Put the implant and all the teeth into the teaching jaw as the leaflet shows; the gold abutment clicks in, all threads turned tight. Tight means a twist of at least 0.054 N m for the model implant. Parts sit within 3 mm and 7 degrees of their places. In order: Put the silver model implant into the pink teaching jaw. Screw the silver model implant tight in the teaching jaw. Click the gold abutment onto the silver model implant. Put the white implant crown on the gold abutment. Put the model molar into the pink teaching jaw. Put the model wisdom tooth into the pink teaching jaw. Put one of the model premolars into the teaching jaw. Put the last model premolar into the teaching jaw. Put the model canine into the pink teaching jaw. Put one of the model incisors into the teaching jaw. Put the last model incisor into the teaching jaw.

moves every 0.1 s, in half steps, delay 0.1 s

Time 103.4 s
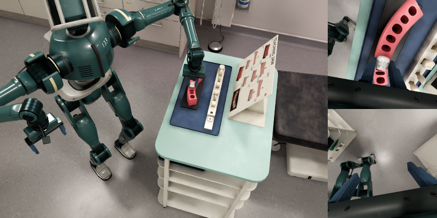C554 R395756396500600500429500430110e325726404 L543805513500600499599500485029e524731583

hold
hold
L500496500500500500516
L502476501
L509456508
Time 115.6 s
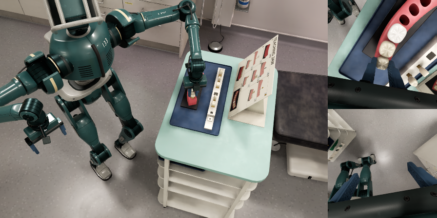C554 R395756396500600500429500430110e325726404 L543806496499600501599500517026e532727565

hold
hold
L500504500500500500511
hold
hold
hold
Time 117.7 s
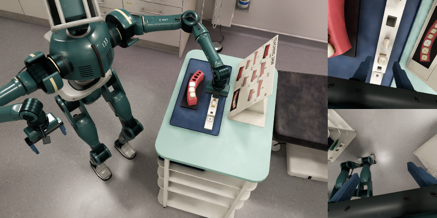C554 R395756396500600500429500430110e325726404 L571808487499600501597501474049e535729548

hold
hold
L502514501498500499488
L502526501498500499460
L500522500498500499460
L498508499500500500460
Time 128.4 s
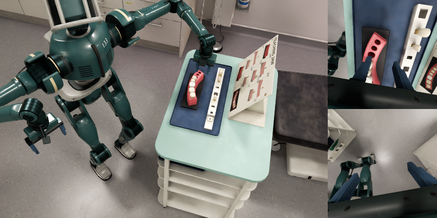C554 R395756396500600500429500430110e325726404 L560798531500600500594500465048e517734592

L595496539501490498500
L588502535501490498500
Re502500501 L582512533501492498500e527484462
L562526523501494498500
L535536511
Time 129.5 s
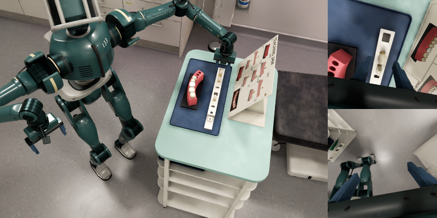C554 R395756396500600500429500430110e325726404 L586804541500600501597500474048e525731581

L498524499
L498530499497498500500
L498526499
L500514500
L500504500
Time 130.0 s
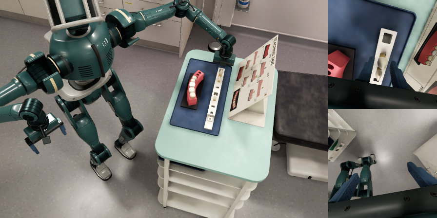C554 R395756396500600500429500430110e325726404 L586809541500600499597500475036e526732580

hold
L500500500500500500464
hold
hold
hold
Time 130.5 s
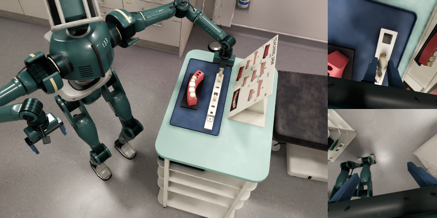C554 R395756396500600500429500430110e325726404 L586810541500600499597500475022e526732580

hold
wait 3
L500472500
L500442500
L499416502
L494406498
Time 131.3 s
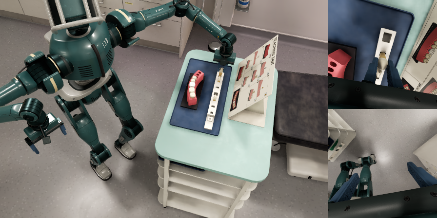C554 R395756396500600500429500430110e325726404 L586806541500600499597500475021e525731581

L472414492502506501500
L446430486502512501500
L420460480501516498500
L404484474500520500500
L397498470502522501500
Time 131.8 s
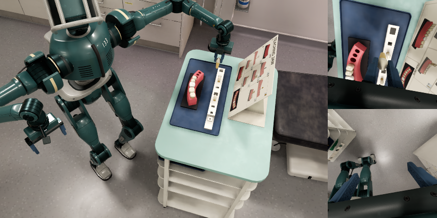C554 R395756396500600500429500430110e325726404 L578786539500600499595500469021e520731589

L397504470502522501500
L411516475500518503500
L432528482499514502500
L459540489
L484544494
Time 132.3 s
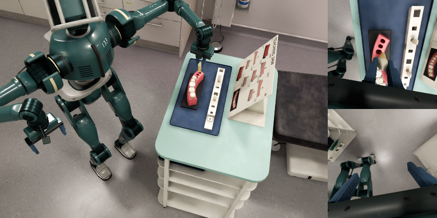C554 R395756396500600500429500430110e325726404 L552787531500600500588500452021e514735596

L497530497
hold
hold
hold
L500518500500502503500
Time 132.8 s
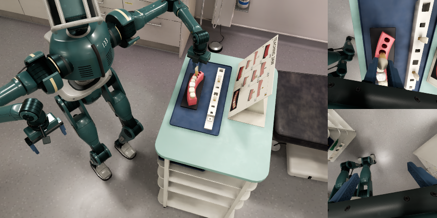C554 R395756396500600500429500430110e325726404 L550793530500600500587500451021e514735596

L500536500
L500544500
L500542500
L500538500
L500536500
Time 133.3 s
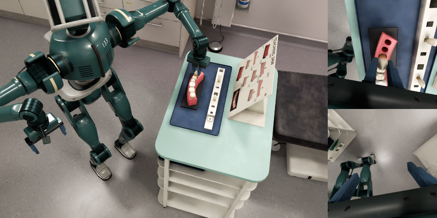C554 R395756396500600500429500430110e325726404 L550802530499600500587501450021e514735595

L500522500
hold
hold
L500500500500500500511
hold
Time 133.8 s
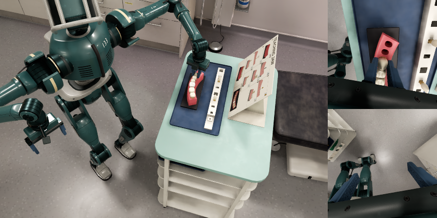C554 R395756396500600500429500430110e325726404 L550806531499600500587501450022e515735595

hold
hold
L500484500500500500512
L500454500
L523446501500496500500
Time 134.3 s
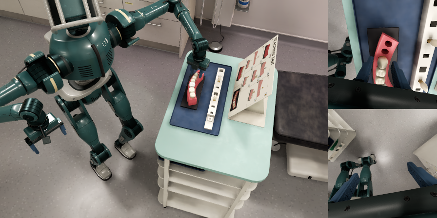C554 R395756396500600500429500430110e325726404 L550805531499600500587501450041e515735595

L564466502500486500500
L597490501500478500500
L611506499500476500500
L606518498501476498500
L597528501501478498500
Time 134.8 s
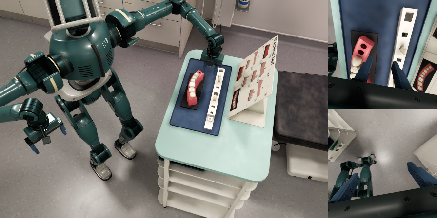C554 R395756396500600500429500430110e325726404 L570799531499600500593501465044e520733588

L572538501501484498500
L541546501
L516542500
L503522500498498499500
hold
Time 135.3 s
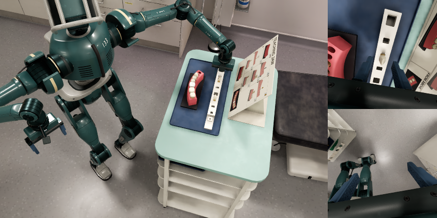C554 R395756396500600500429500430110e325726404 L583808531499600500596501474044e528733577

hold
L500516500500500500488
L500532500
L500526500500500500460
L500510500
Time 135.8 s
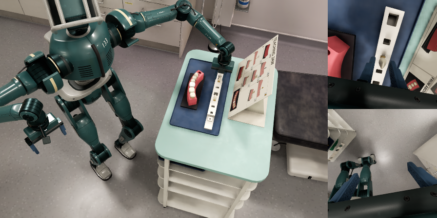C554 R395756396500600500429500430110e325726404 L583812531499600500597501474028e528734576

hold
hold
hold
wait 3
L500474500e498488506
L502446501
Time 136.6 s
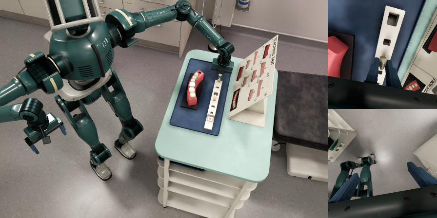C554 R395756396500600500429500430110e325726404 L583812531500600500597500474016e528734576

L500422500
L496414502501500498500
L485416503501504498500
L465428504500510500500
L440454509502520501500
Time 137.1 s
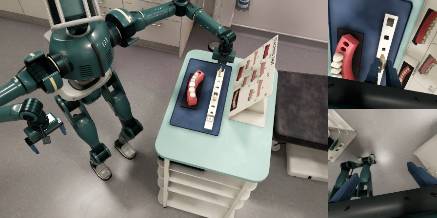C554 R395756396500600500429500430110e325726404 L581794531501600500596499473016e525730581

L417478514502530501500
L405492514500534500500
L405502514500534500500e456524552
L420516511502528501500e462524539
L441530508500520503500e471518525
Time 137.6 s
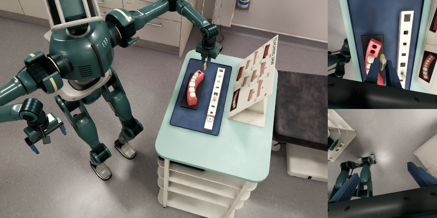C554 R395756396500600500429500430110e325726404 L558788534502600500585499448016e515733594

L468538504500512503500e484508513
L487540502
L497528500
hold
hold
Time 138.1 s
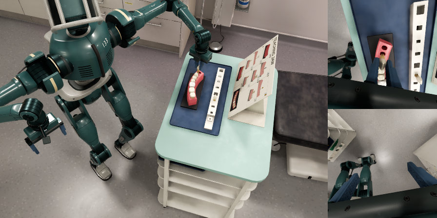C554 R395756396500600500429500430110e325726404 L552796535500600500581500442016e512736598

hold
L501514498
L501530498499498502500
L500536500
L500534500500500500500
L500532500
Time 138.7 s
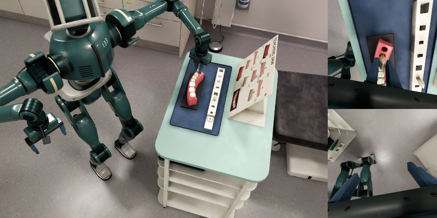C554 R395756396500600500429500430110e325726404 L552800535500600500582500442016e512736597

L500530500
L500518500
hold
hold
L500502500500500500511
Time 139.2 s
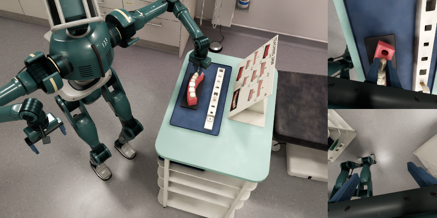C554 R395756396500600500429500430110e325726404 L552806535500600500582500442016e513735596

hold
hold
hold
L500494500500500500517
L500470500
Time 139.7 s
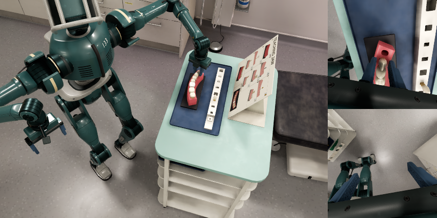C554 R395756396500600500429500430110e325726404 L552807535500600500582500442031e513735596

L504446493500498500500
L520452464500490500500
L538474433500482500500
L551494412500476500500
L553506406500474500500e562474408
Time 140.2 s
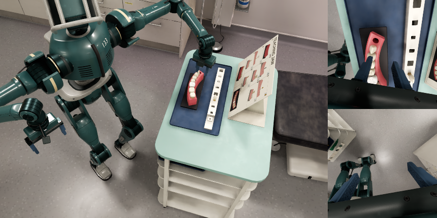C554 R395756396500600500429500430110e325726404 L558797526500600500586500450044e518733591

L553510403498474499500e557474399
L553512406498474499500
L550520414498476499500
L541530427498480499500
L526542454498488499500
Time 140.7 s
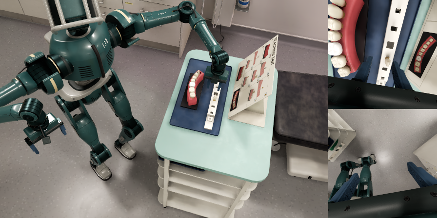C554 R395756396500600500429500430110e325726404 L571801502500600500596500471044e532728565

L511544481
L503530497
L502512501500500500500
hold
L500500500
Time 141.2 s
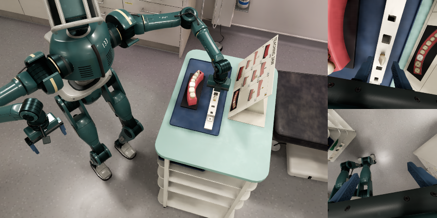C554 R395756396500600500429500430110e325726404 L574808497500600500597500474044e534731557

L500502500500500500488
L500516500
L499530502500500500460
L499524502500500500465
hold
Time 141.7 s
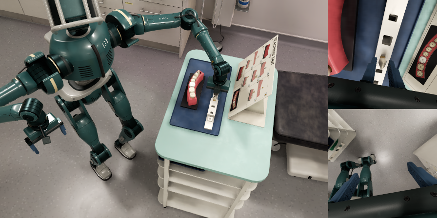C554 R395756396500600500429500430110e325726404 L574812498500600500597500475021e534732556

hold
hold
hold
L500474500
L500444500
L500420500
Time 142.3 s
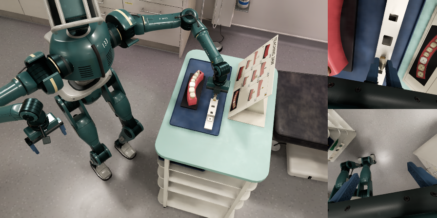C554 R395756396500600500429500430110e325726404 L574811498500600500597500475016e534732556

L499412504e494466516
L492416522500506500500
L482428543500512500500
L470456569500522500500
L462480585502528501500
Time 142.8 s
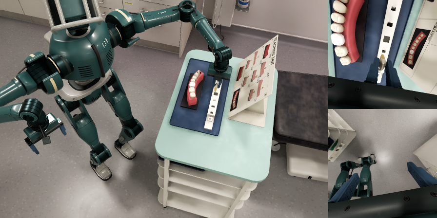C554 R395756396500600500429500430110e325726404 L573791500500600499596499472016e532725565

L458496596502530501500
L458498596500530500500
L458500596500530500500
L459502591502528501500
L465514578502524501500
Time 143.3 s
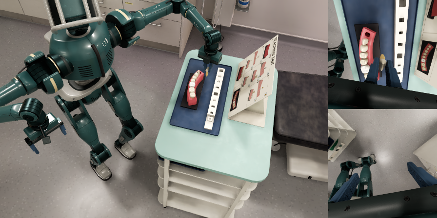C554 R395756396500600500429500430110e325726404 L561787526501600499584499446016e520732589

L474528559502518501500
L486540532502510501500
L495542512
L500528503
hold
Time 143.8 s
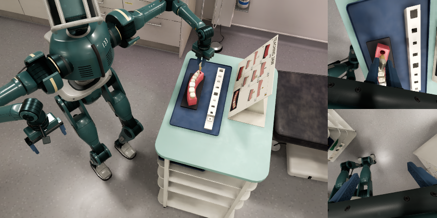C554 R395756396500600500429500430110e325726404 L555795539500600500576500435016e511736599

hold
hold
L501514498
L501528498500502500500
L500536500
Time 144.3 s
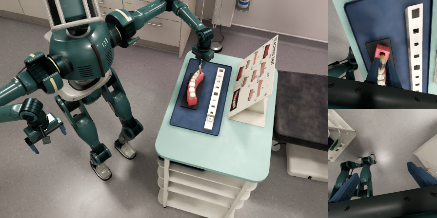C554 R395756396500600500429500430110e325726404 L555798539500600500576500435016e511736599

L500536500
L500534500
L500528500
L500518500
L500506500
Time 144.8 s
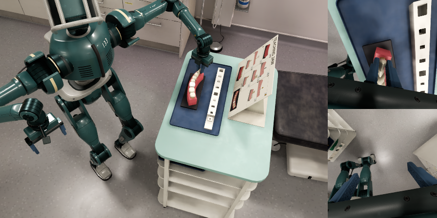C554 R395756396500600500429500430110e325726404 L555806539500600500576500435016e512736598

hold
hold
L500502500500500500511
hold
hold
hold
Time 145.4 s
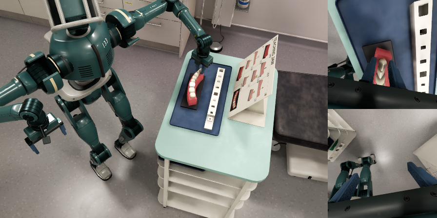C554 R395756396500600500429500430110e325726404 L556807539500600500576500435027e512736598

L500484500500500500540
L500460500500500500540
L499436492500496500540
L497420476500492500540
L492426454500484500540
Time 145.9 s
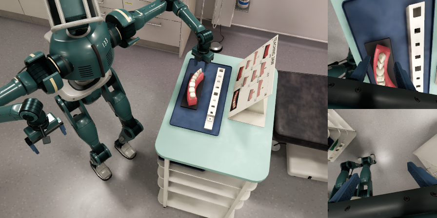C554 R395756396500600500429500430110e325726404 L555799538500600500576500435054e511736598

L485444427501476498540
L484458410500470500538
Re502500501 L485462403500466500500e551466436
L484466405500466500500e546462434
L485466409500468500500
